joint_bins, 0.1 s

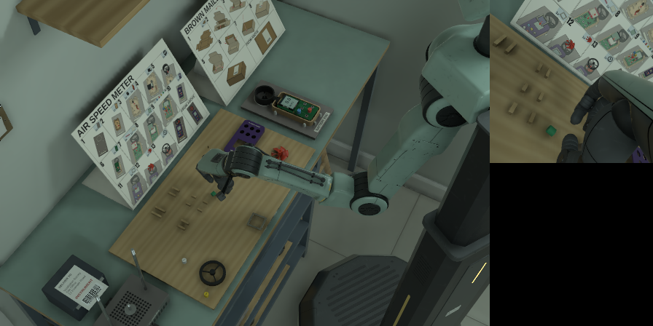R joints -57 10 106 -26 -88 28, 430 402 817, 4 -11 -99, 93 36 0, 7, tips 22 37 128, 24 76 131, 8 52 89, -13 48 79. Torso joints 612. Base. Camera -491 780 2288, 52 -27 -81, -47 -88 -1

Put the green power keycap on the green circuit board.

127 128 127 127 127 130 18 128 128 128 128 128 128 128 128 128 128 128 128 128 128 128 128
